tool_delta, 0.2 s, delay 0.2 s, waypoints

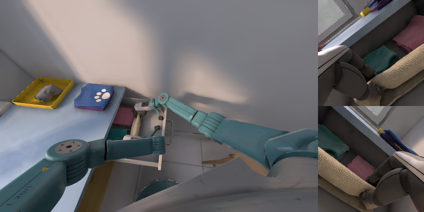R -136 621 368, -39 92 -4, -92 -38 11, 6, tips 15 31 126, 21 52 126, 4 52 127. L -154 620 202, -25 95 18, 96 27 -11, 6, tips 16 -31 126, 23 -51 126, 3 -52 127. Base. Head -20 54. Camera 1247, 0 81 58, 100 0 0

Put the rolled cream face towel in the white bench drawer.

R500494503500500500494t501519494i499488495m501493496 L499506503500500500494t501481494i497511496m501507496 B500500500 E503498
